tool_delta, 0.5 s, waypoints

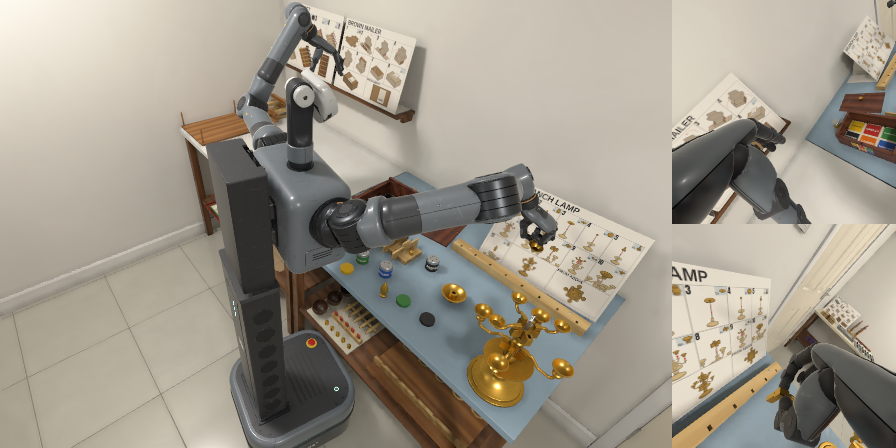R 624 730 840, 3 100 1, 85 -2 -53, 0, tips 17 35 107, 25 55 109, 6 45 64, -14 43 56. L -16 470 1475, 1 100 0, -96 1 -29, 96, tips 17 13 122, 29 -106 123, 6 -107 125, -18 -107 121. Base. Camera 966, 3 63 77, 100 -5 0

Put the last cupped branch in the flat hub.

R435496414501499449501t504518491i498482487m500500500r500500500 L500500500500500500500t500500500 B500500500
